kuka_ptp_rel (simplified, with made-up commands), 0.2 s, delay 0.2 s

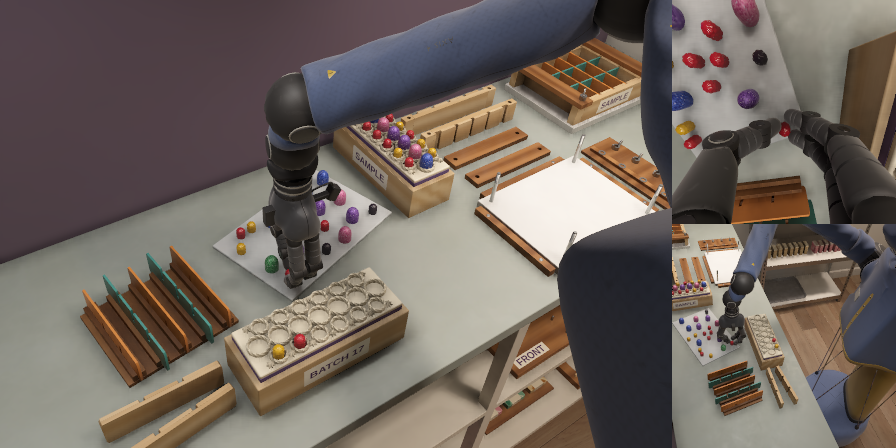R joints 118 3 -121 98 -58 24 -13, 716 137 43, 0 0 -100, -95 -30 0, 6, tips 0 -15 177, 15 9 178, -15 17 179. Torso joints 594. Camera -24 235 866, 70 -16 -69, -18 -98 4

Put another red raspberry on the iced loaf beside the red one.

PTP_REL {A1 3.64, A2 0.75, A3 1.05, A4 2.23, A5 0.03, A6 2.58, A7 -3.56}
GRIP(0.0)
SET_torso({t1 -1.8})
